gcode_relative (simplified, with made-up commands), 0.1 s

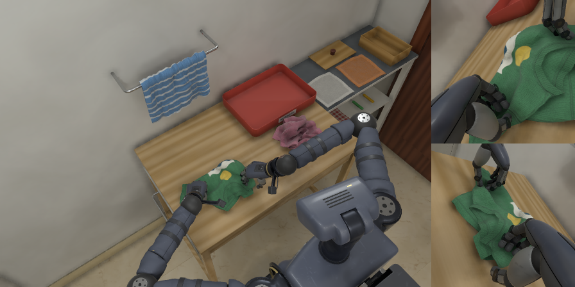R 464 -40 850, 6 4 -100, 82 57 7, 34, tips 15 23 124, 21 72 125, 4 73 125, -13 71 121, -28 72 109. L 537 149 837, 8 -6 -99, -81 57 -10, 10, tips 16 -39 121, 21 -62 124, 4 -65 124, -13 -65 122, -28 -67 110. Base. Camera -82 372 2099, 52 -26 -81, -54 -84 -8

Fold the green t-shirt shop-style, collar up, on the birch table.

T1 G91 G1 X0.0 Y0.0 Z0.0 A0.0 B0.0 C0.0 S30.1
T2 G91 G1 X0.0 Y0.0 Z0.0 A0.0 B0.0 C0.0 S33.3
T2 M100 (thumb) -0.3 3.2 0.8
T2 M100 (index) 0.0 -1.7 0.6
T2 M100 (middle) 0.2 -1.3 0.5
T2 M100 (ring) 0.0 -1.6 0.0
T2 M100 (little) 0.5 -1.4 0.0
